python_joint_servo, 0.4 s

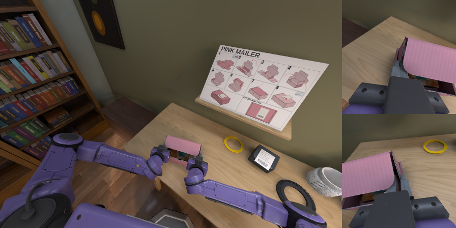R joints 39 33 93 119 -160 -111 130, 455 -67 125, 84 -10 -54, -14 -99 -3, 14. L joints 65 49 69 126 -164 -88 131, 473 130 125, 84 -6 -53, -5 -100 3, 2. Torso joints 810. Base. Camera 129 18 768, 68 16 -71, 22 -98 0
right.servo_j([0.682, 0.572, 1.630, 2.078, -2.801, -1.945, 2.273])
right.gripper.move(0.014)
left.servo_j([1.136, 0.861, 1.213, 2.196, -2.858, -1.528, 2.286])
left.gripper.move(0.002)
torso.move(0.810)
base.move(0.000, 0.000, 0.000)

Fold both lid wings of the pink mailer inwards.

right.servo_j([0.672, 0.573, 1.623, 2.114, -2.794, -1.993, 2.295])
left.servo_j([1.135, 0.860, 1.214, 2.196, -2.856, -1.533, 2.288])
left.gripper.move(0.000)
